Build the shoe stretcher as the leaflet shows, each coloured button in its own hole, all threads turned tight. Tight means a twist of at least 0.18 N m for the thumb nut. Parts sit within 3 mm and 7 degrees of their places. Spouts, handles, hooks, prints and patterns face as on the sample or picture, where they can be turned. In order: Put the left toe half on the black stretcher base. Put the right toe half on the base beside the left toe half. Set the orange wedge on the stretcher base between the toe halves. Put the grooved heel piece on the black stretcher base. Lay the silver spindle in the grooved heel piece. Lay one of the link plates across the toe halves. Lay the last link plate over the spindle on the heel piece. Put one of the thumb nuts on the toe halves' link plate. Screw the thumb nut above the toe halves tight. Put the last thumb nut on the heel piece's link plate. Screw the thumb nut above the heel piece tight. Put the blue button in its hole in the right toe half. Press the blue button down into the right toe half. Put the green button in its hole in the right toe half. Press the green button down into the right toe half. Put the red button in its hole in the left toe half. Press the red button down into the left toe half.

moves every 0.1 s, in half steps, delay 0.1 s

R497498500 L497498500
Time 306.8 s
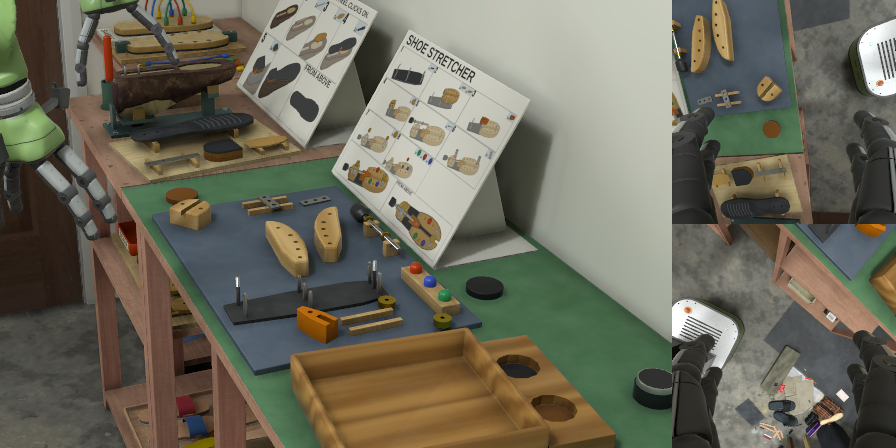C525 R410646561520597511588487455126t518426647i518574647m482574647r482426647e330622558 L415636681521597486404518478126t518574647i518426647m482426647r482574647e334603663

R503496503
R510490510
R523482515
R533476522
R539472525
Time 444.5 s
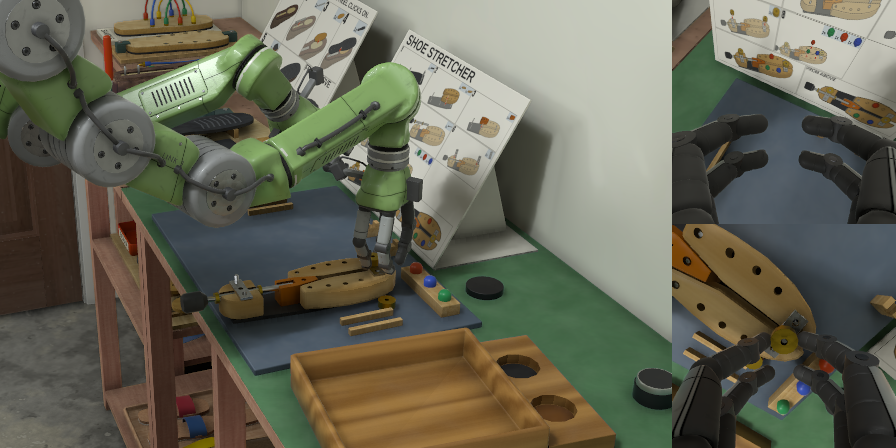C525 R516688618500600500547500588023t518481647i518520647m482516646r482484646e456638570 L494671673545575549574500433027t518522630i518479630m482478631r482522631e392643629

R499498498500504500500t500534480i500453468m500459471r500541471
R499496498502508499500i500455469m500469478r500531478
R497496497502512499500t500534480i500453469m500468478r500532477
R497496497500518500500i500454469
R497496497500522500500
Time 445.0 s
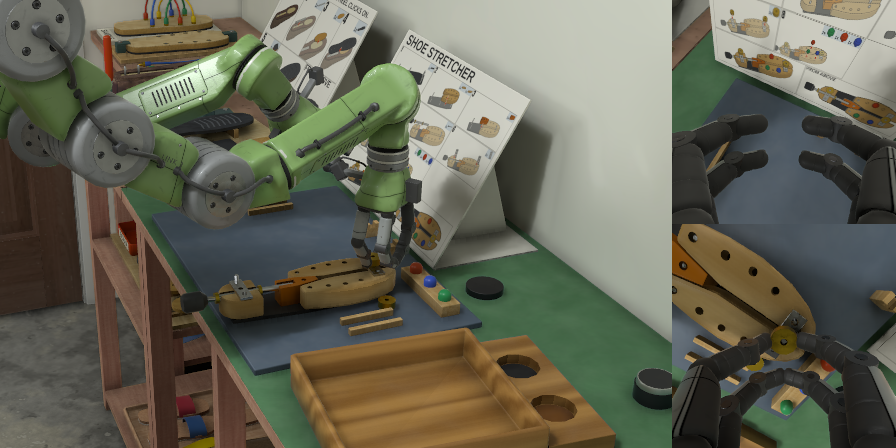C525 R516688618500600500554500584018t518483645i518518646m482505641r482495641e456639570 L494671673545575549574500433027t518522630i518479630m482478631r482522631e392643629

R496496495500524500500
R496496495500524500500
R496496495500524500500
R496496495500524500500
R496496495500524500500
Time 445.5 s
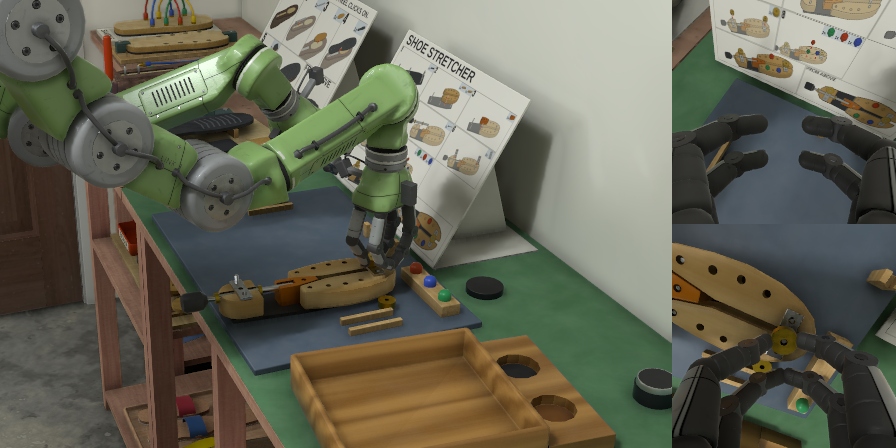C525 R515688617500600500570500571018t518483646i518518646m482504641r482495641e455639570 L494671673545575549574500433027t518522630i518479630m482478631r482522631e392643629

R496496495500524500500
hold
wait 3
Rt501527487i500463479m500475484r500525484
Rt500510496i500486495m500491495r500509495
Rt500499500i500500501m500500501r500500501
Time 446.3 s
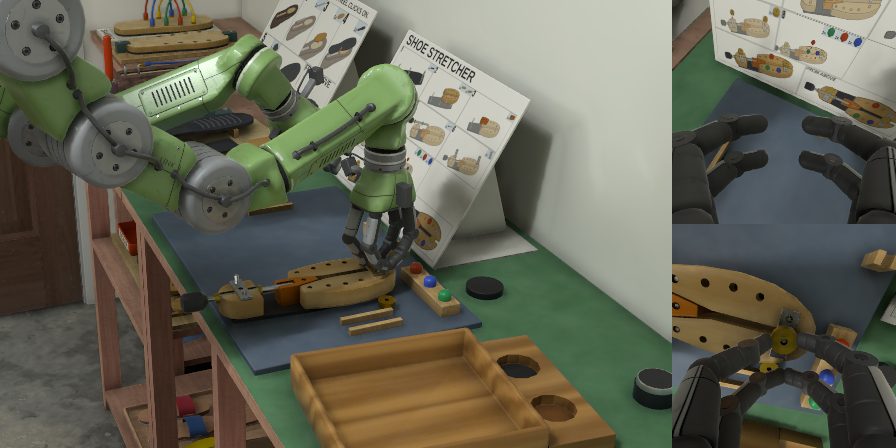C525 R515688616500600500578500563019t518483646i518518646m482505641r482495641e455640569 L494671673545575549574500433027t518522630i518479630m482478631r482522631e392643629

R499498498t500499500i500501500m500501500r500499500
Rt500499500i500501500m500501500r500499500
Rt500499499i500502499m500501499r500499499
Rt500495500i500505500m500508501r500493501
Rt501492500i500508500m500514503r500487503
Ri500505501m500515504r500485504
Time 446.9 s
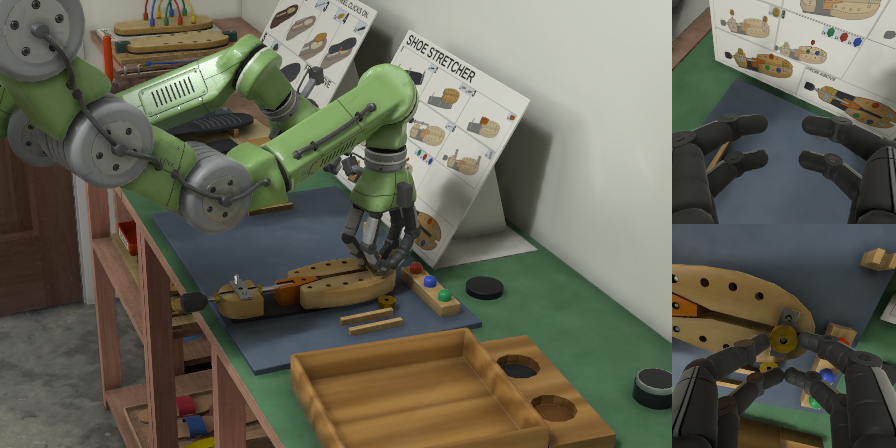C525 R515688616500600500578500562028t518478646i518522646m482510642r482490642e455640569 L494671673545575549574500433027t518522630i518479630m482478631r482522631e392643629

Rt501498500i500502500m500512503r500488503
Rm500507502r500492502 L497498500
Rm500504501 L494498508
L490498519
L486498530
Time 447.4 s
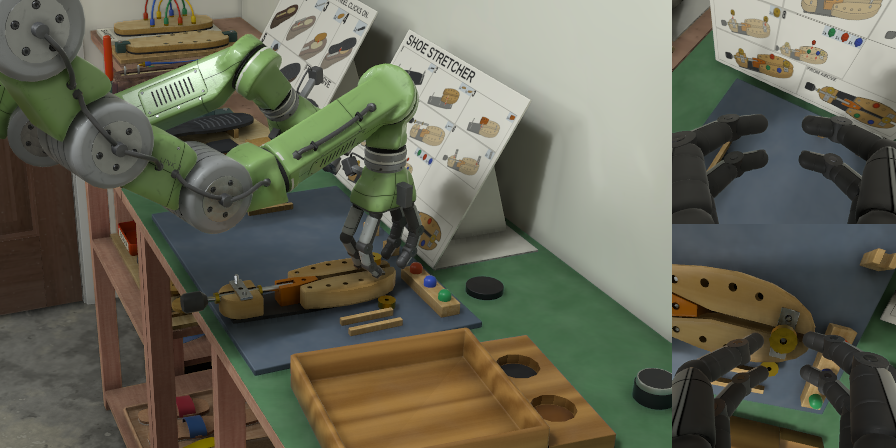C525 R515688616500600500578500562036t519474646i518526646m482525646r482475646e455640569 L494671674545575549574500433027t518522630i518479630m482478631r482522631e392643629

Rm500501500 L482498538
L484498531
R497496500 L488498523
L493498511502500499500
R499496498
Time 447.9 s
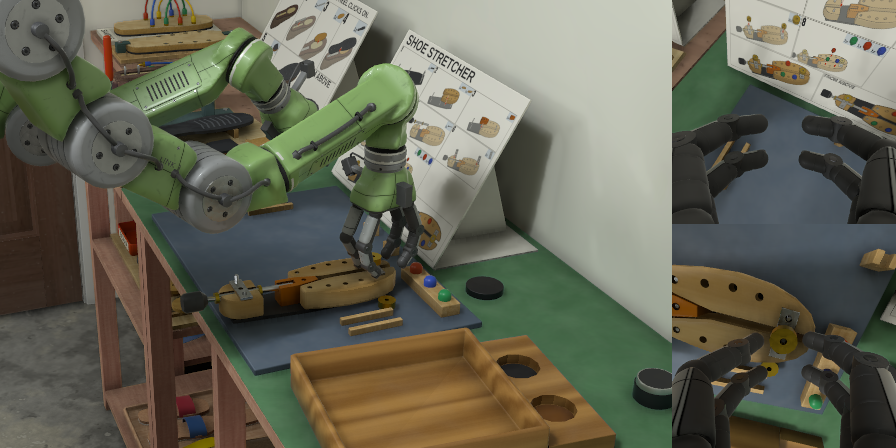C525 R515688617500600500578500562036t519474646i518526646m482526646r482475646e455640570 L491671682545575549574500433027t518522630i518479630m482478631r482522631e390643631

R499484498
R499468496
R500458490500508500500
R502462477500516500500
R506492459500530500500
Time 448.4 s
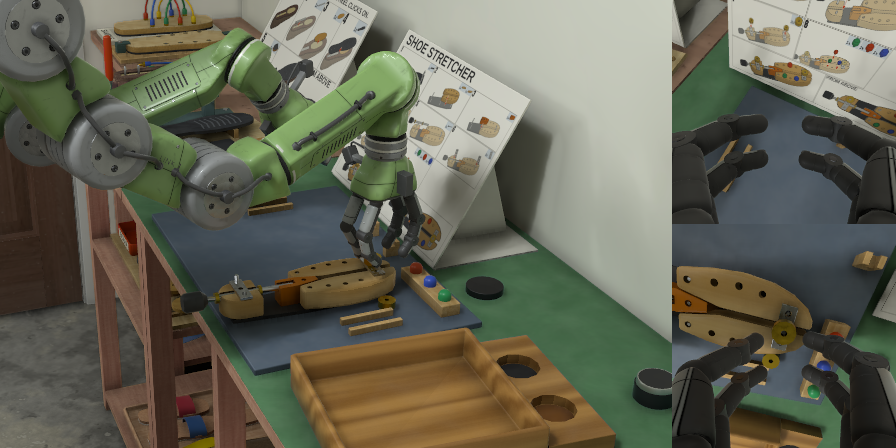C525 R515681615500600500581500559036t519474646i518526646m482526646r482475646e456638569 L491671682545574549574500433027t518522630i518479630m482478631r482522631e390643631

R510528446500540500500
R510542446500540500500
R509538451500536500500
R505526465500526500500
R502516477500516500500
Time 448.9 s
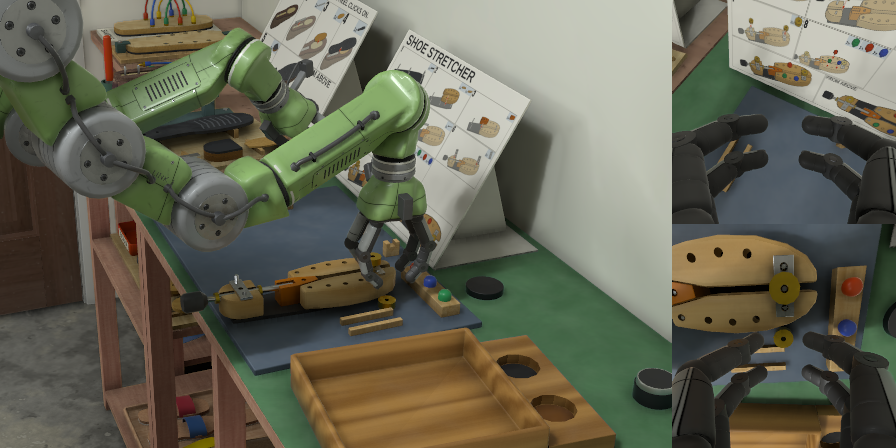C525 R517689603500600500595500530036t519474646i518526646m482526646r482475646e454644562 L491671682545574549574500433027t518522630i518479630m482478631r482522631e390643631

R501506489
R499500496499502498500
hold
R497498500500500500500
R497502500
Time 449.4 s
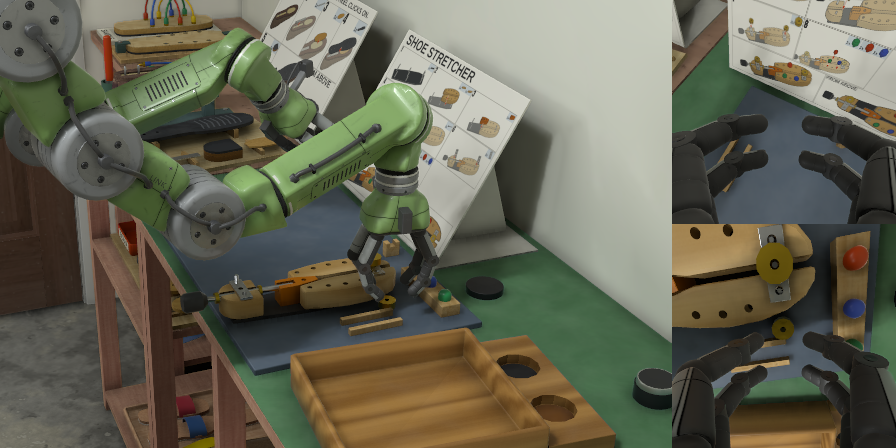C525 R518690601500600500597500525036t519474646i518526646m482526646r482475646e454644561 L491671682545574550574500433027t518522630i518479630m482478631r482522631e390643631

R499510498t500503500i500494499m500494499r500506499
R499520498t500501500i500499500m500500501r500500501
R497526500t500504499i500492498m500492498r500508498
R497530500t500499501i500502501m500502501r500497501
R499528498i500503501r500498500
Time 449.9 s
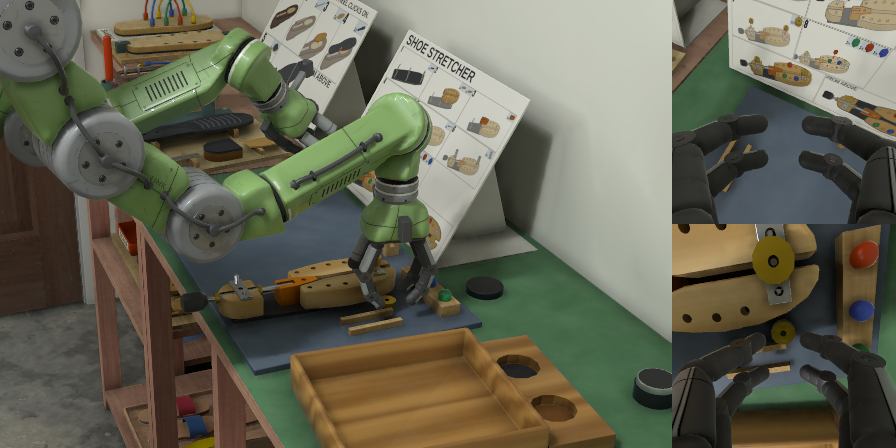C525 R518695601500600500597500525028t519477646i518521645m482522646r482479646e453646561 L491671682545574550574500433027t518522630i518479630m482478631r482522631e390643631

R499522498
Rr500498500
R497502500
Rm500501500
hold
Rt500504500i500497500m500496500r500503500
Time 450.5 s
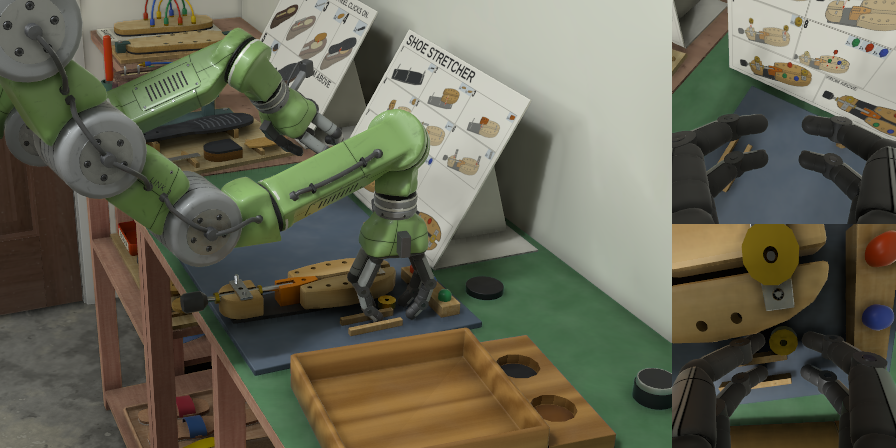C525 R518699601500600500597500525034t519475647i518525647m482525647r482475647e452646561 L491671682545574550574500433027t518522630i518479630m482478631r482522631e390643631

Rt500506500i500495500m500494500r500505500
R499498498t500506500i500495500
Rt500505500i500495500m500495500r500505500
Rt500503499i500497499m500497499r500503499
Rt500506497i500491497m500491497r500508497
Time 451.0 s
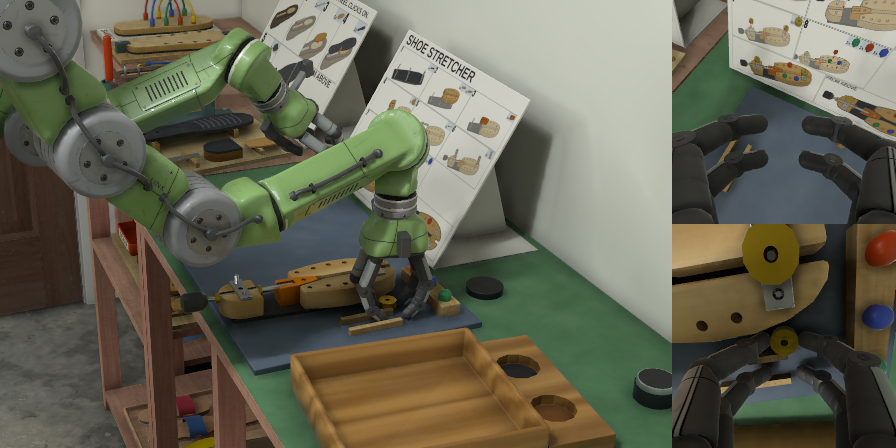C525 R518699601500600500597500525024t519481647i518521647m482519647r482480647e452646560 L491671682545574550574500433027t518522630i518479630m482478631r482522631e390643631

Rt500510496i500485494m500486494r500513495
Rt500511496i500483494m500486494r500514495
Rt500512496i500483494m500490496
Ri500483494m500496499
Rm500496499
hold
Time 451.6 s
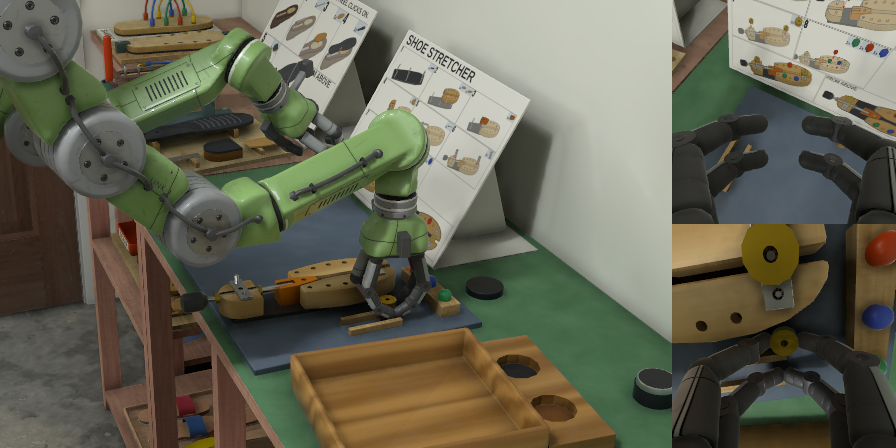C525 R518699601500600500597500525020t519483646i518519646m482506642r482493642e452646560 L491671682545574550574500433027t518522630i518479630m482478631r482522631e390643631

R499496498t500511496i500485495m500497499r500502499
R499482498t500510497i500486496m500499500r500501500
R497464500t500509497i500488496m500500501r500500501
R494442499500494500500t500508497i500488496m500501500r500499500
R490428500500486500500t500506498i500491497m500503501r500498501
R478430502500466500500t500505499i500493498m500505502r500496502
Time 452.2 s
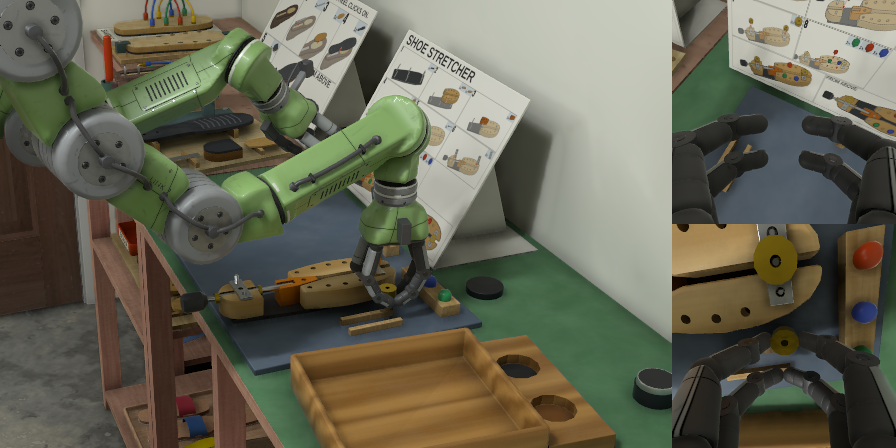C525 R518692601500600500596500527021t519483647i518519646m482506643r482492643e453645561 L491671682545574550574500433027t518522630i518479630m482478631r482522631e390643631

R468440502498446501500t500504499i500494498m500505502r500495502
R461464503498432501500i500495499m500504502
R457486504500426500500t500503498i500496499m500504501r500496501
R455496505500422500500t500503499i500497499r500496501
R455496505498422501500m500503501
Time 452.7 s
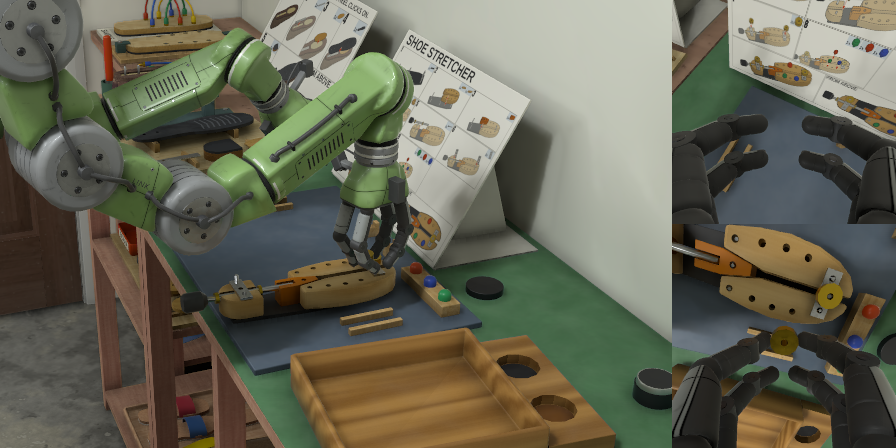C525 R509680602501600501567499574022t519482647i518520647m482513645r482486645e447643560 L491671682545574549574500433027t518522630i518479630m482478631r482522631e390643631

R455498505498422501500t500506498i500492497m500497499r500503499
R454500504498422501500t500510497i500486496m500491497r500509497
R454500504500422500500t500511495i500483494m500488495r500512495
R457498504500422500500t500511496i500484495m500492497r500508497
R457498504500422500500t500509497i500487496m500498500r500502500
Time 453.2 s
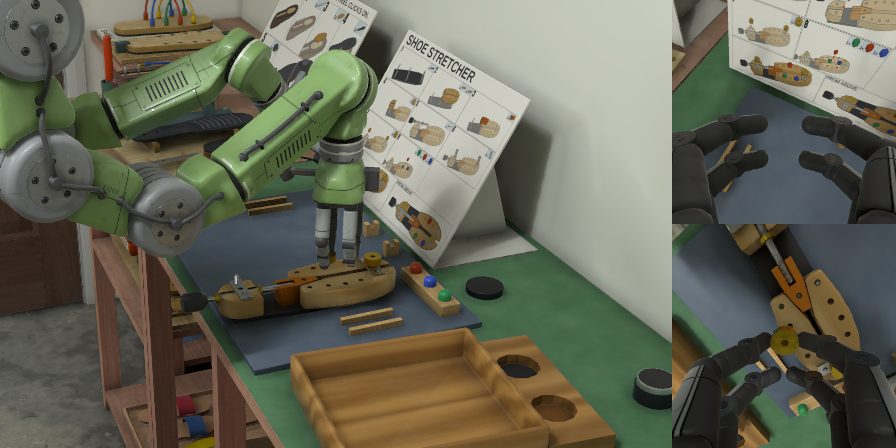C525 R498680603501600500508500600021t519483647i518519646m482507643r482491643e440643558 L491671682545574549574500433027t518522630i518479630m482478631r482522631e390643631

R455498505498422501500t500507498i500490497m500502501r500498501
R455498505498422501500t500505499i500492498m500504502r500496502
R457498504501424502500t500504499i500493498m500505502r500495502
R457498504501424502500i500495499m500506502r500495502
R456498503500422500500t500504499r500495502
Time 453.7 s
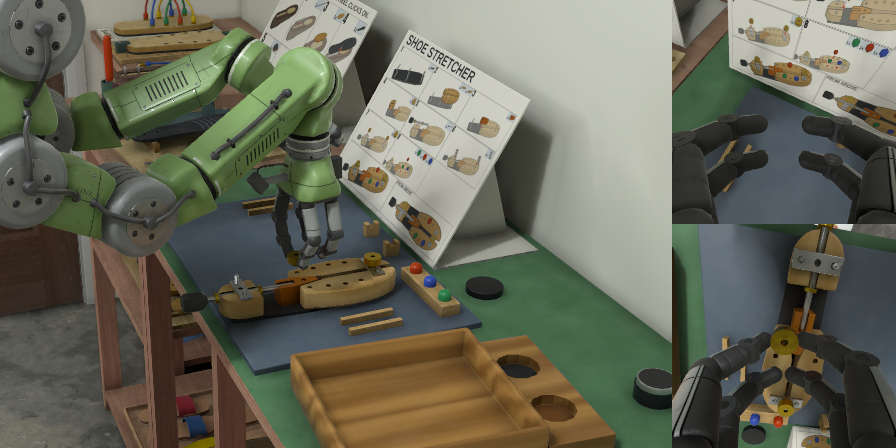C525 R486680605500600500435500576022t519482647i518520647m482510645r482489645e431641554 L491671682545574549574500433027t518522630i518479630m482478631r482522631e390643631

R454498504500422500500t500503499i500496499m500504501r500496501
R455498505498424501500
R455498505498422501500i500496499r500498500
R457498504500422500500
R456498503500422500500t500502499i500497499m500501500
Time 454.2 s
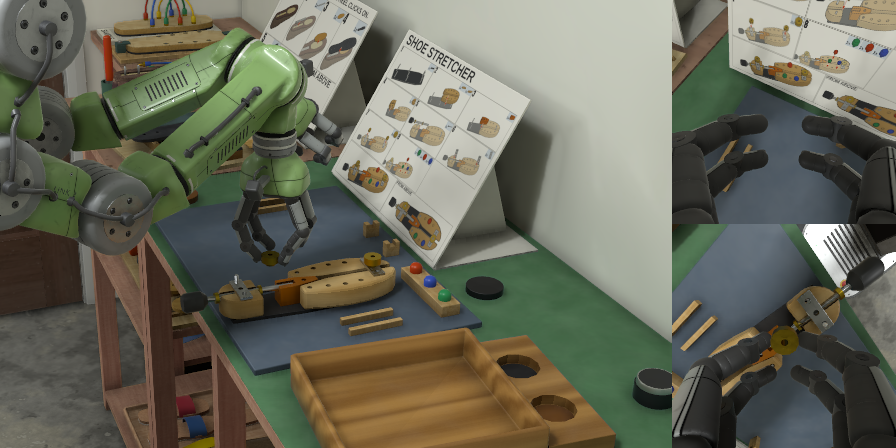C525 R474679607500600500401500514022t519482647i518520647m482514646r482484646e425638551 L491671682545574549574500433027t518522630i518479630m482478631r482522631e390643631

R454498504500422500500i500496499
R457498504501424502500t500503499i500495499r500501500
R457500504501426502500t500506498i500491497m500496499r500504499
R461504503500434500500t500509497i500488496m500492497r500508497
R468508502500444500500
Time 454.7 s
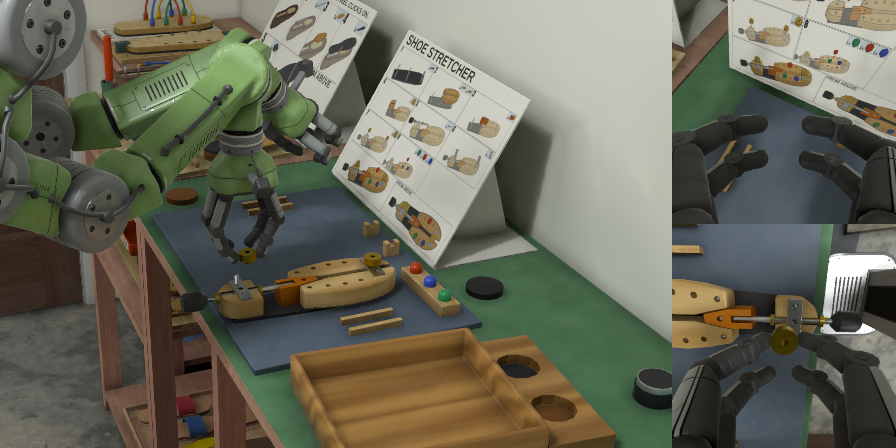C525 R463679608500600500416500446022t519482647i518520647m482513645r482485645e419636547 L491670682545574550574500433027t518522630i518479630m482478631r482522631e390643631

R480516501500464500500t500507498i500490497m500496499r500503499
R490522500500484500500t500505498i500492497m500502501r500498501
R496516498t500504499i500494498m500504502r500496502
Ri500495499m500505502r500495502
R499500498500500500500t500503499
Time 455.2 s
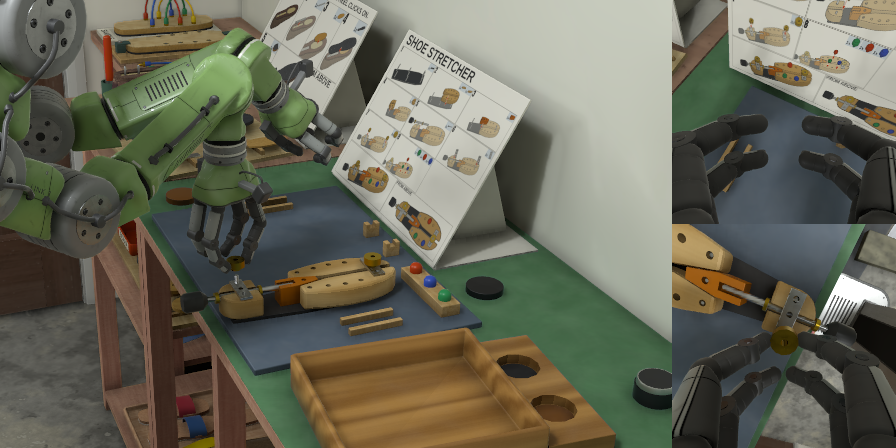C525 R459683608500600500430500429022t519482647i518520647m482510645r482488645e418637545 L491671682545574549574500433027t518522630i518479630m482478631r482522631e390643631

Ri500496499m500503501r500497501
Rm500503501r500498501
R500502500r500498500
R501506502t500502499i500496499r500498500
R500506500i500497499
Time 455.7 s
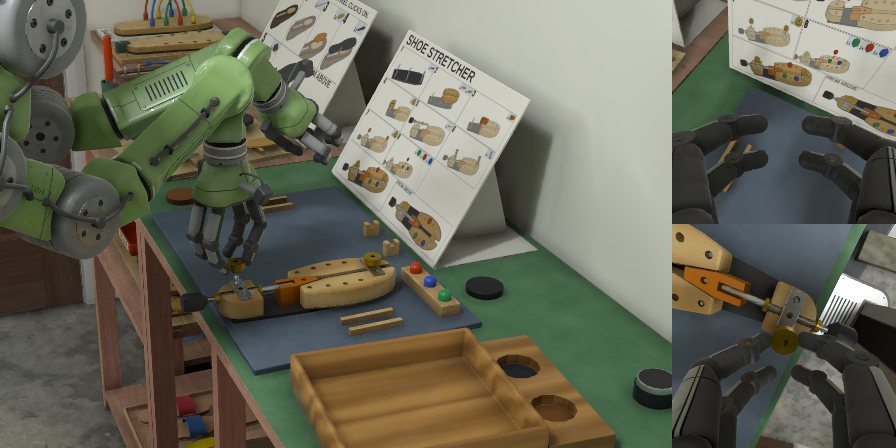C525 R460684609500600500430500429022t519482647i518520647m482515646r482484646e418638546 L491671682545574549574500433027t518522630i518479630m482478631r482522631e390643631

R497504500i500496499
R497504500t500506499i500492498m500496499r500504499
R497504500t500509497i500488496m500492497r500508497
R499504498i500487496m500492497r500509497
R499504498t500507498i500490497m500497499r500504499
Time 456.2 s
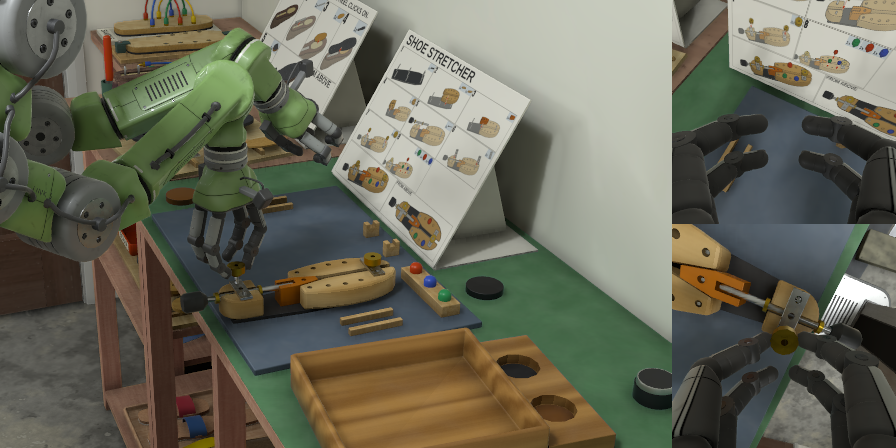C525 R459686609500600500430500429021t519483647i518520647m482509644r482489644e418639546 L491671682545574549574500433027t518522630i518479630m482478631r482522631e390643631

R499506498t500505498i500492497m500502500r500498501
R499506498t500504499i501494498m500504502r500495502
R499506498t500503499m500505502
R499506498i501495498r500496501
R499504498i501496499m500503501r500497501
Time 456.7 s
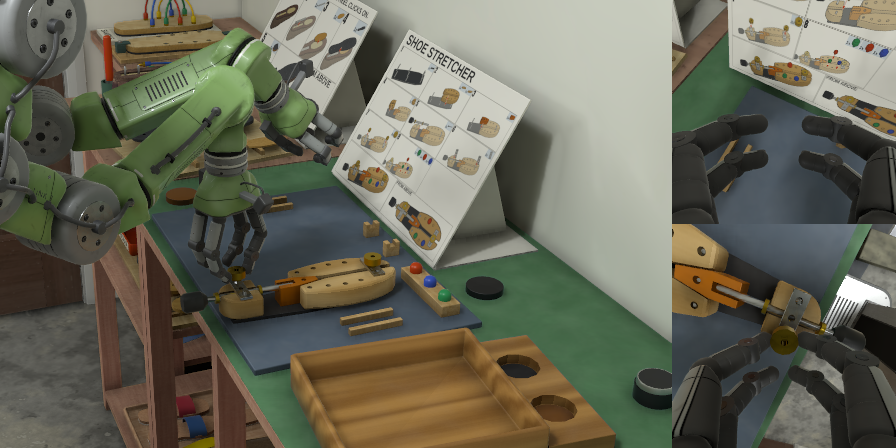C525 R459687609500600500430500429022t519482647i518520647m482512645r482487645e418639545 L491671682545574549574500433027t518522630i518479630m482478631r482522631e390643631

hold
Rt500503499m500502500r500498501
Ri500497499
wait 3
R499502498i500496499
Ri500495499m500499500r500501500
hold
Rt500504498i500494498m500498499r500502499
Rt500504499m500499500
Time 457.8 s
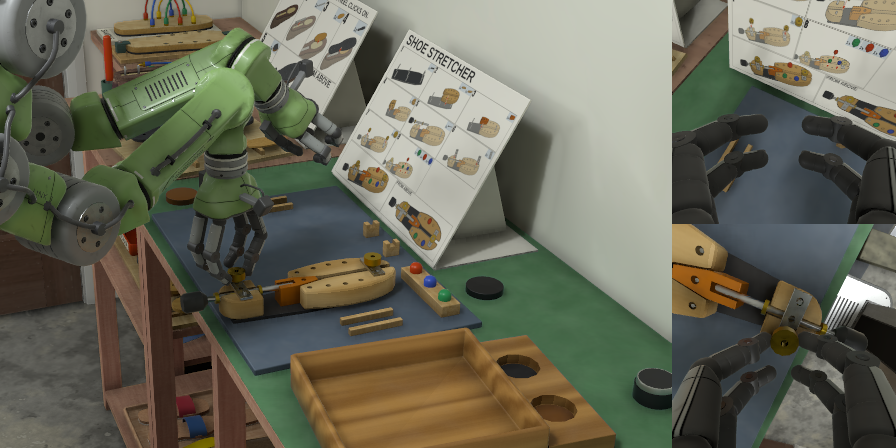C525 R459688609500600500430500429022t519482647i518520647m482514646r482485646e418640545 L491671682545574549574500433027t518522630i518479630m482478631r482522631e390643631

R499500498500502500500t500503499i501496499r500499500
R499498498500508500500t500505499i501492498m500497499r500502499
R500498500500522500500t500507498i501490497m500495498r500505498
R503500503500540500500r500505498
R508500504500564500500t500506498i501492498m500499500r500502500
R511500504500590500500t500505498i501494498m500502501r500498501
